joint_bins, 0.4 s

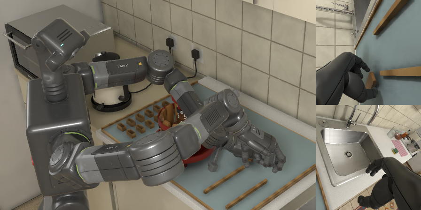R joints 132 46 -125 106 -101 73 -97, 509 -265 265, 0 0 -100, 91 -43 0, 60, tips 15 9 124, 24 84 125, 6 84 125, -10 40 66, -21 39 59. L joints 89 9 -118 79 35 -65 53, 597 52 35, 34 55 -76, -86 52 -1, 28, tips 15 -17 124, 15 -76 126, 6 -44 74, -10 -41 66, -22 -39 60. Torso joints 378. Base. Camera 70 -1318 1186, 13 83 -53, 98 -20 -7

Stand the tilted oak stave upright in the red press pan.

128 128 128 128 128 128 128 159 128 128 128 128 128 128 128 128 128 128 128 128 128 128 128 128 128 128 128 128 128 128 52 128 124 128 128 133 128 128 128 128 128 128 128 128 128 128 128 128 128 128
